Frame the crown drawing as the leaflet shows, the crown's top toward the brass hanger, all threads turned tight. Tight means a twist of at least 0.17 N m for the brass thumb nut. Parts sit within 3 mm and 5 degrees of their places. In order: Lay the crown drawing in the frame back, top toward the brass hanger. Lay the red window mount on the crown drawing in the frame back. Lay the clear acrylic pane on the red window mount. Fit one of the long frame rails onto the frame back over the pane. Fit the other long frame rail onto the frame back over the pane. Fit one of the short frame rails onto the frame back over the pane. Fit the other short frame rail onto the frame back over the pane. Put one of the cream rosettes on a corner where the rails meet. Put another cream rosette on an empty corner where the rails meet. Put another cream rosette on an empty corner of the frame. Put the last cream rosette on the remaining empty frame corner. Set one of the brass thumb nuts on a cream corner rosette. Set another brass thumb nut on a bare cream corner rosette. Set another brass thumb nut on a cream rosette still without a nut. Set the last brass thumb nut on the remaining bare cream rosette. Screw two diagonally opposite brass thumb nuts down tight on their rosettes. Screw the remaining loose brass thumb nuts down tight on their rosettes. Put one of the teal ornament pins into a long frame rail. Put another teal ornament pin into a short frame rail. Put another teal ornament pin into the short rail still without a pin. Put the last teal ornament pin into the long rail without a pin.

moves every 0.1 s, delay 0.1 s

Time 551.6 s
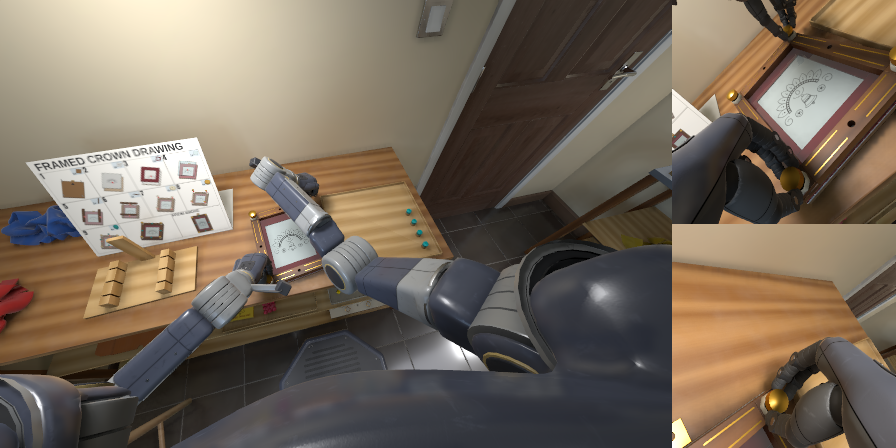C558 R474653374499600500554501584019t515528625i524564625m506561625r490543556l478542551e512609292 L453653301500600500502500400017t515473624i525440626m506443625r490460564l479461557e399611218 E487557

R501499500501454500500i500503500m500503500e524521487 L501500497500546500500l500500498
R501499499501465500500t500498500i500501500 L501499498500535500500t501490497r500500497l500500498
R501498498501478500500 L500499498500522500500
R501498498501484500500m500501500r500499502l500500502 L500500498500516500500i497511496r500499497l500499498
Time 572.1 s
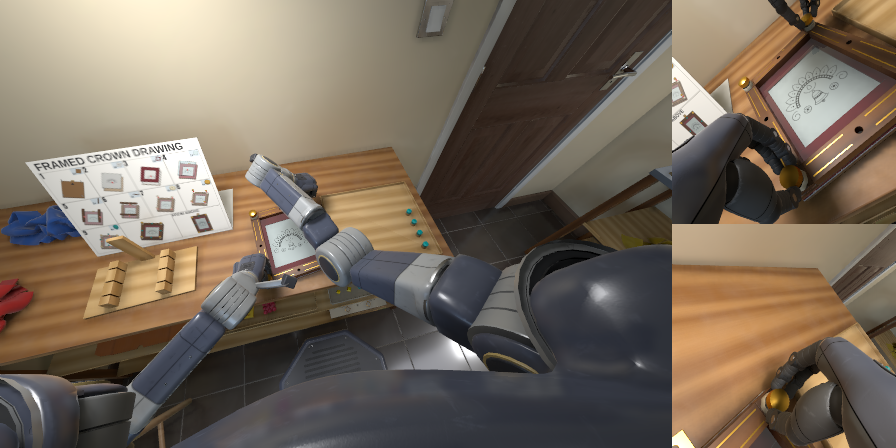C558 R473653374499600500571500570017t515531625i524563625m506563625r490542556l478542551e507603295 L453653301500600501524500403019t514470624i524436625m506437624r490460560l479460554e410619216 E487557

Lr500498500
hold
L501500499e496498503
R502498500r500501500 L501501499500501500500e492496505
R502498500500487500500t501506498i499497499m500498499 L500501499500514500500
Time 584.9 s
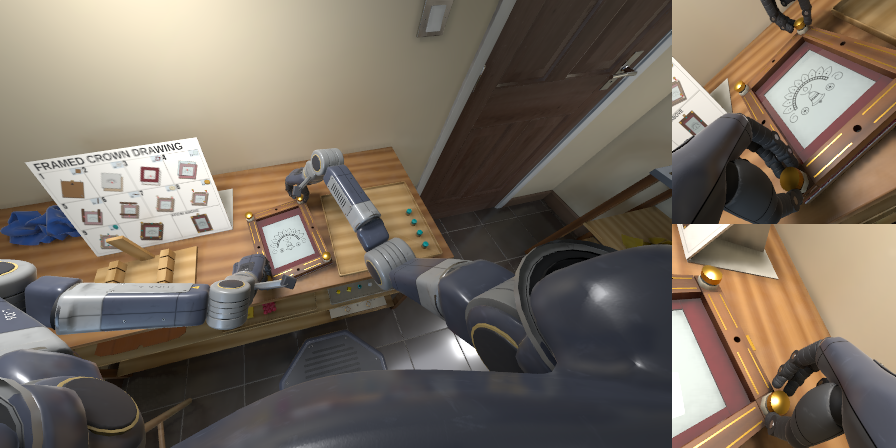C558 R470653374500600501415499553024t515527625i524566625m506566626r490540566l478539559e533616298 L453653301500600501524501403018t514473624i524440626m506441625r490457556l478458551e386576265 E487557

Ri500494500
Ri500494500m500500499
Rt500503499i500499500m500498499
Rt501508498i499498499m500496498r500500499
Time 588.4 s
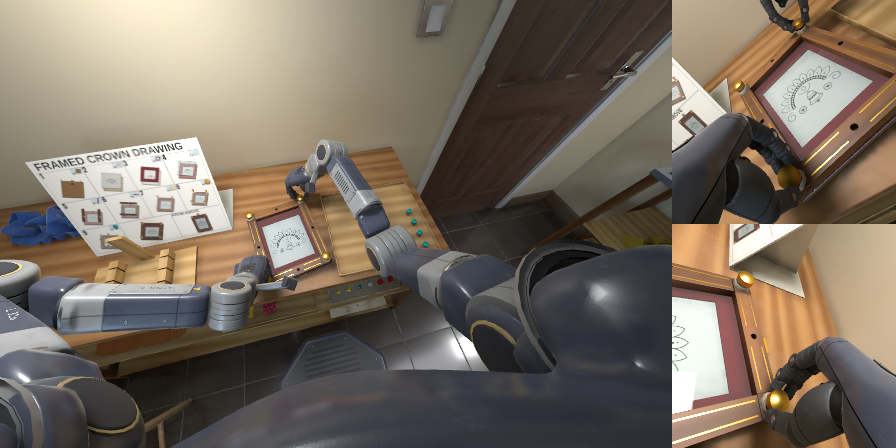C558 R470653374500600500404500528015t516531624i524561626m506561626r490543556l478542551e533612303 L454653300500600501524500403017t514469624i523438625m506438625r490460562l479460555e386577265 E487557

hold
R501501499 Lr499499497l500500498
R501503499
R501503499 Ll500499498
hold
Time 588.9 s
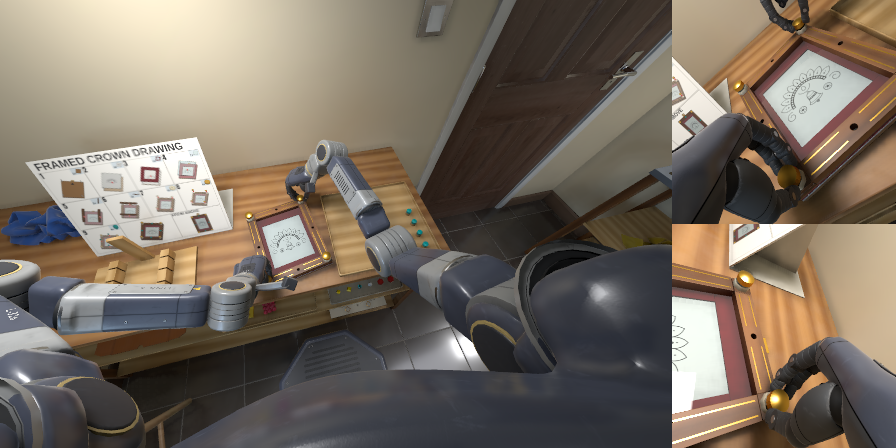C558 R470653375499600501404499528015t516531624i524561626m507561626r490543556l478542551e533612303 L454653300500600501524500403016t514469624i524438625m505438625r490460558l479461553e386577265 E487557

R501503499 L501501500r500499499
L501503500
Lt505472489r500498499l500499499
hold
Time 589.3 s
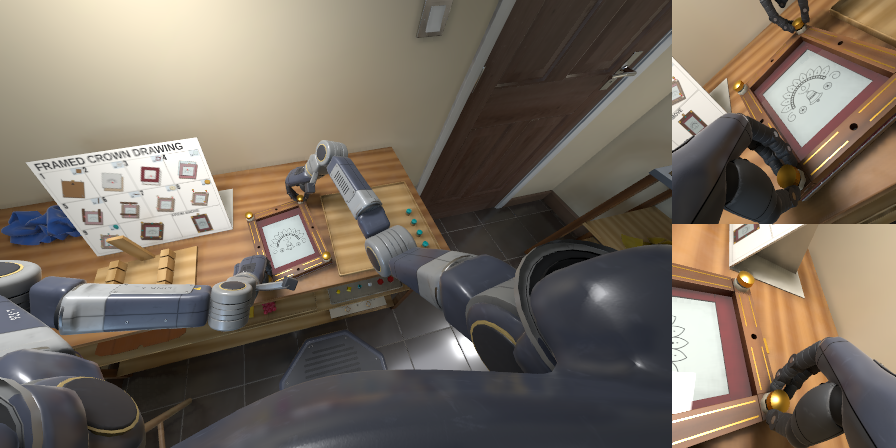C558 R470653375499600501404499528015t515530624i524561626m507561626r490543556l478542551e533612304 L454654301500600501524501403016t514469624i524438625m505438624r490459557l479459551e386577265 E487557

hold
R501503499500510500500 L500502500500510500500
R501503499499519500500 L500502500500519500500e494473500
R501503499499523500500 L501502500500523501500
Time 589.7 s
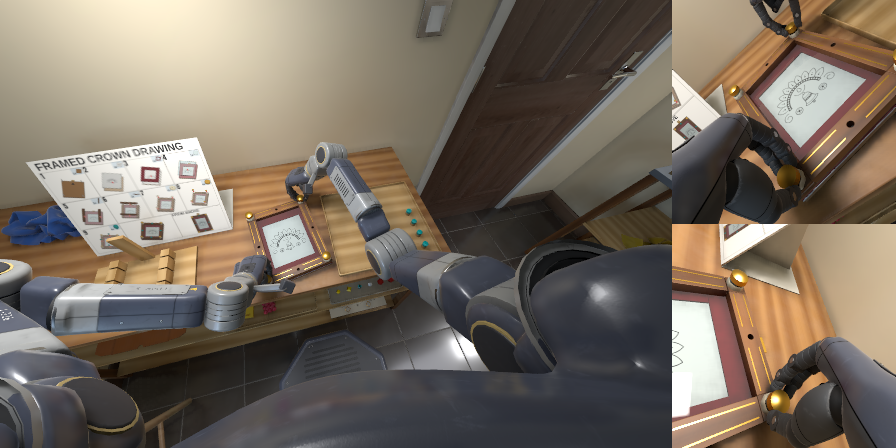C558 R470653375499600501407499537015t513530624i524560626m507561626r490543556l478542551e533613303 L453654301501600501515501401016t516469624i524438625m505439624r490457556l478459551e385575265 E487557

R502503500500522500500 L501502499499522500500
R502502500500514500500t505530488i497487494 L502502499499514500500t501471488m500510496
hold
Rt509530489i497488495 Lt497472489
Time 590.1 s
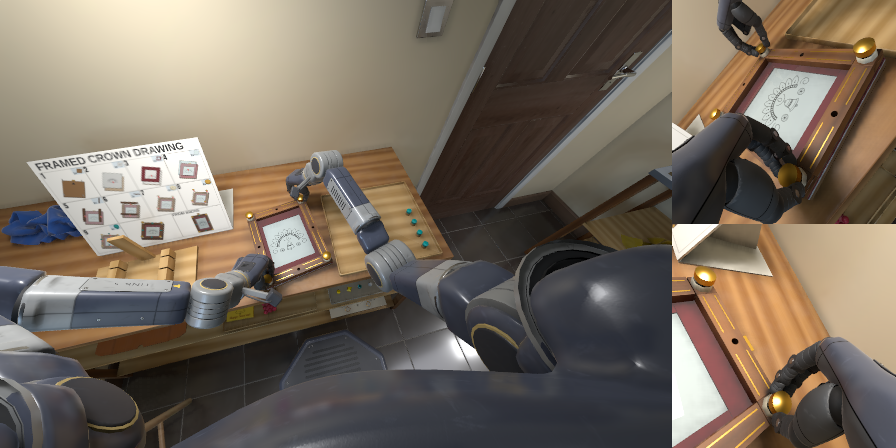C558 R470654375499600500419499559015t508530624i524558625m507562626r490543556l478542551e533617297 L453654301500600501490501400015t520469624i524437625m505440624r490457556l478459551e383564265 E487557

hold
R503502501500501500500 L502502499500502499500
R503502501500506500500t510530488m498483492 L502502499500506499500
R502502501500511499500 L502502500500510500500t496472489e497493496
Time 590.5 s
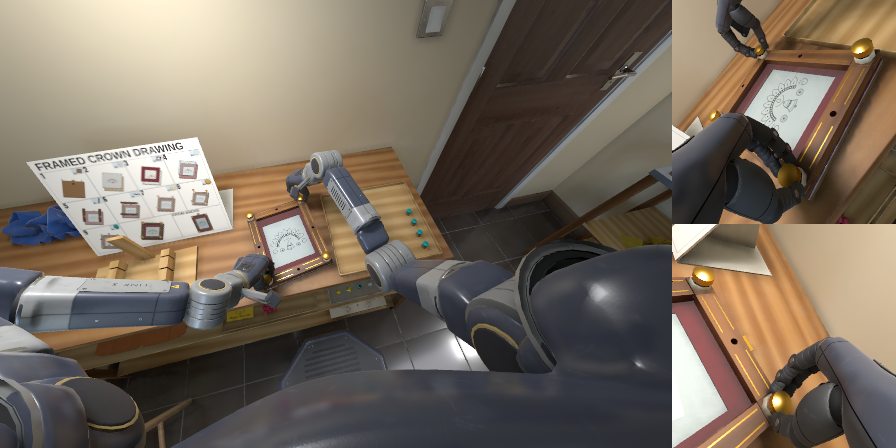C558 R470654375499600500420499560015t509530624i524559625m507562626r490543556l478542551e533617297 L453654301500600501488501401015t519469624i524437625m504440624r490457556l478459551e383563264 E487557

R502502500500508499500 L502502500500508501500e496499494
R502502500500503500500 L502502500500504500500
hold
Rt508531488i497486495m499484493 Le499502498
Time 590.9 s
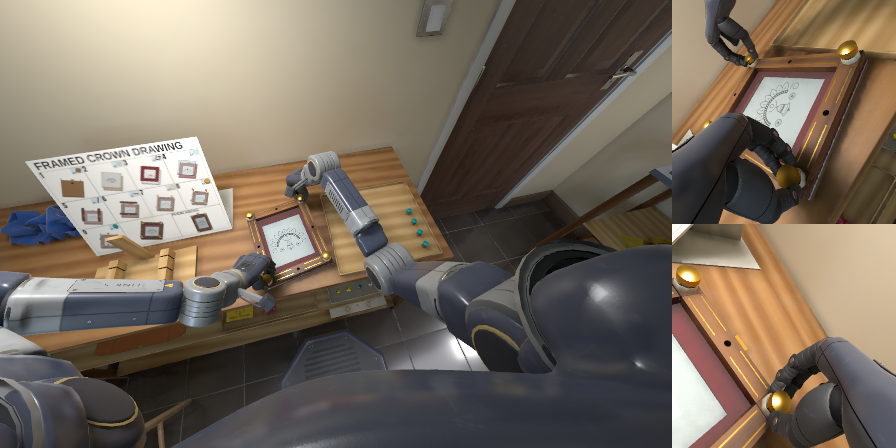C558 R470653375499600501425499566015t512530624i524560625m506562626r490543556l478542551e533618296 L454653301500600501479501402015t516469624i524438625m505439624r490457556l478459551e382561262 E487557

hold
hold
R502502499500506500500 L501502500500506500500
R502502499500511500500 L501502500500511500500
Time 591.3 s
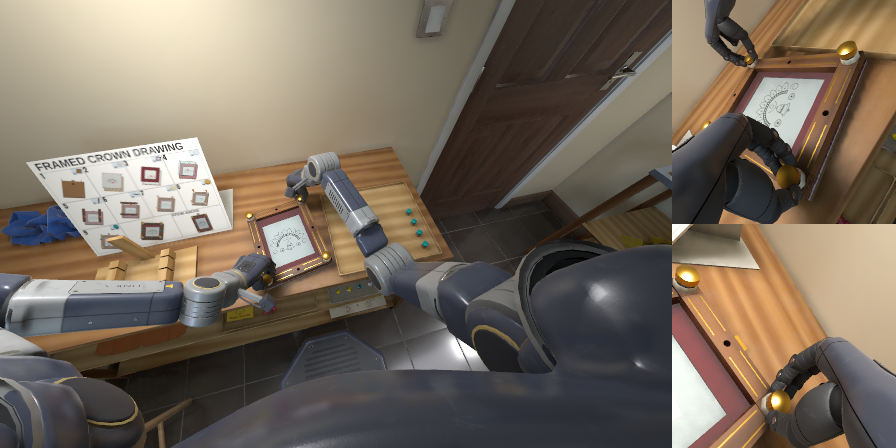C558 R470654375499600501426499567016t514530624i523560626m506561625r490543556l478542551e533618296 L454654301501600501478501402015t515469624i524438625m505439625r490457556l478459551e382562262 E487557

R502502499500509500500
L501502500499503500500
hold
Lt499472488m501511495
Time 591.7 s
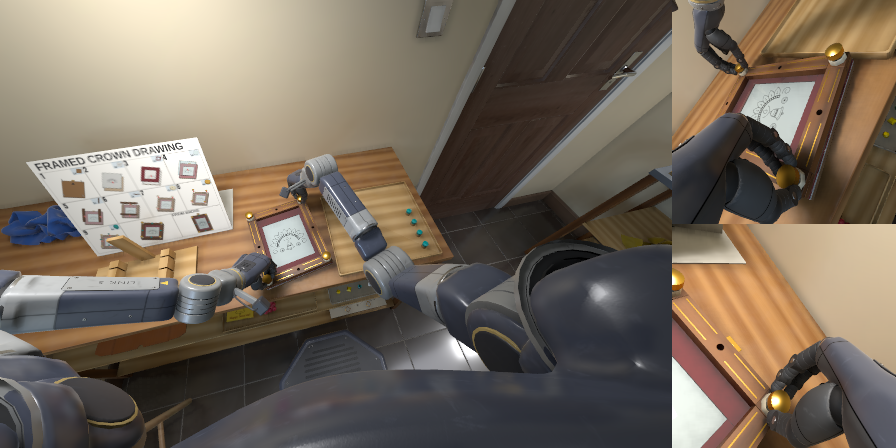C558 R470653375499600501433499574016t514530624i523561626m506561626r490543556l478542551e532619294 L454654301501600500469501405015t515469624i524438625m505439625r490457556l478459551e382559262 E487557

hold
hold
R502502500499510499500 L500502500500510501500
R502502500499518500500 L500502500500518501500
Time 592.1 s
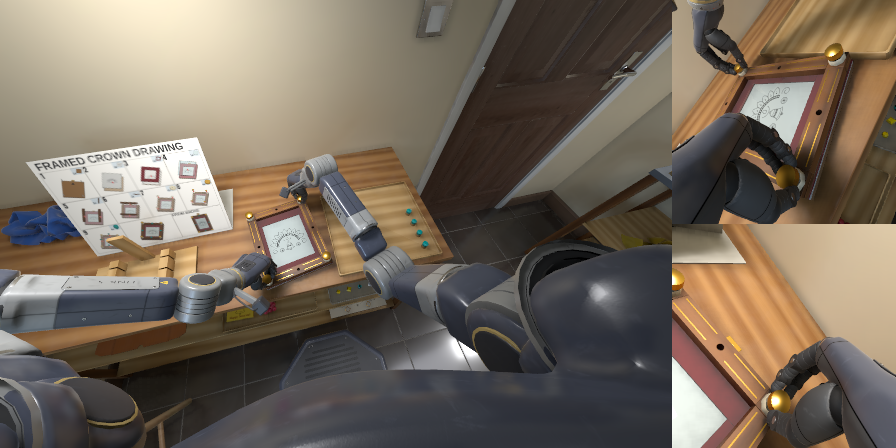C558 R470654375499600501434499575016t515530624i523561626m506561626r490543556l478542551e532619294 L454654301501600500467501405016t513469624i524439625m506438625r490457556l478459551e382558262 E487557

R501502499500514500500i498484494m499485493 L500502500500513500500
hold
hold
Lt503472489
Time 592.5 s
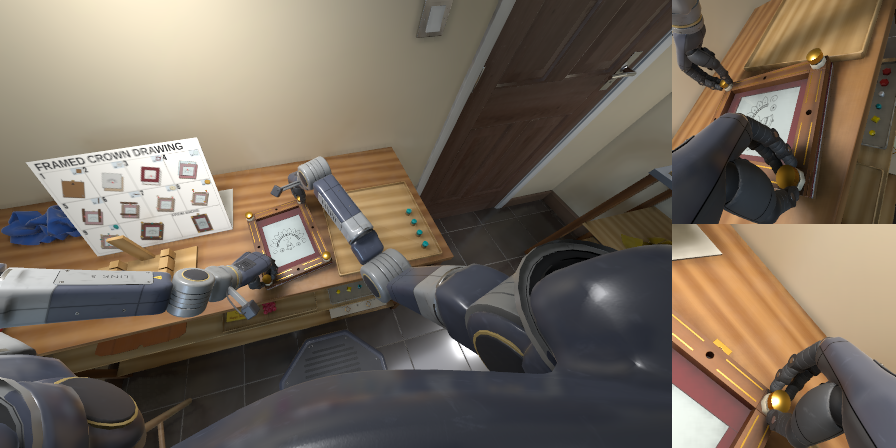C558 R470654375499600501447499585015t515530624i524560626m505561625r490543556l478542551e531619293 L454654301501600500453501412015t512469624i524439625m506438625r490457556l478459551e382554262 E487557

hold
hold
R502500500t502516495i498492497m501493497 L500499500t501485496i499507498m500506498
R502498500t499500500i500499500m500499500 L500498501t499500500i500501500m500501500
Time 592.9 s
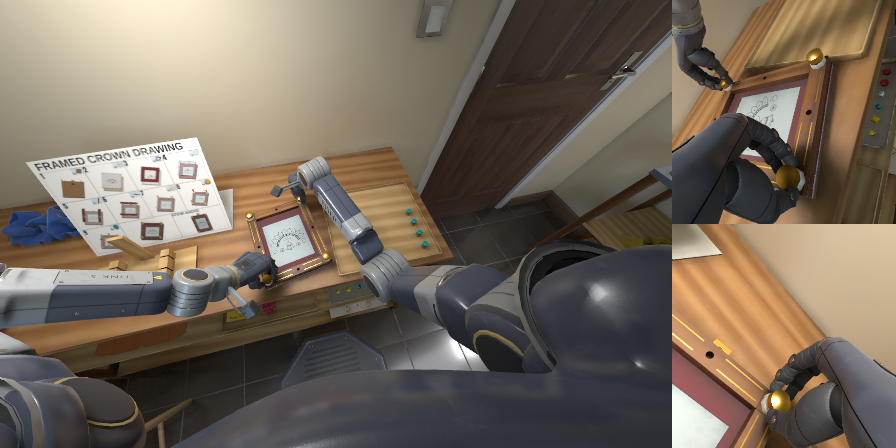C558 R470654375499600501447499585015t515530624i524560626m505561625r490543556l478542551e531619292 L454654301501600500453501412016t513469624i524439625m506438625r490457556l478459551e382554262 E487557

Rt500499500i500501500m500501500 L500498501t500502500i500499500m500499500
R501499500500497500500t500498500i500502500m499503500 Lt502493499i499501500m500501500r500502510l501502509
R501499499500480500500t500497500i500504500m499504500 Lt504481495i498506498m500506498r500502508l501502507
R501499499500461500500t500507499i499495499m501497499r500497510l501497508 Lt504471490i497512496m500512495r500501504l501501503
